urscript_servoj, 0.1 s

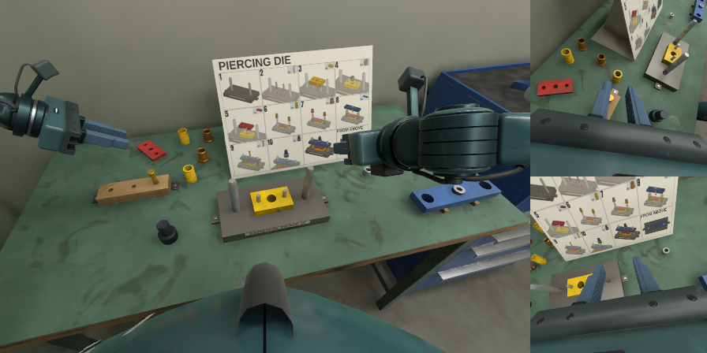R joints 111 57 -114 138 -137 65 85, 458 -164 1053, 74 15 -65, 19 -98 0, 44. L joints 28 46 0 98 -93 88 -42, 508 300 1032, 39 -66 -64, -86 -50 0, 24. Torso joints 418. Base. Head 0 47. Camera 109 0 1345, 68 0 -73, 0 -100 0
servoj([1.9445, 0.9884, -1.9938, 2.4086, -2.3971, 1.1275, 1.4865]) # right
rq_move(152) # right
servoj([0.4889, 0.8018, 0.0017, 1.7023, -1.6181, 1.5355, -0.7391]) # left
rq_move(200) # left
set_torso([0.418])
set_base([0.000, 0.000, 0.0000])
set_head([-0.0012, 0.8206])

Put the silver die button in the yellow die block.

servoj([1.9528, 0.9886, -1.9890, 2.4077, -2.3823, 1.1288, 1.4804]) # right
servoj([0.4971, 0.8033, 0.0005, 1.7019, -1.6161, 1.5404, -0.7339]) # left
set_torso([0.399])
set_base([0.000, 0.000, -0.0002])
set_head([-0.0008, 0.8195])
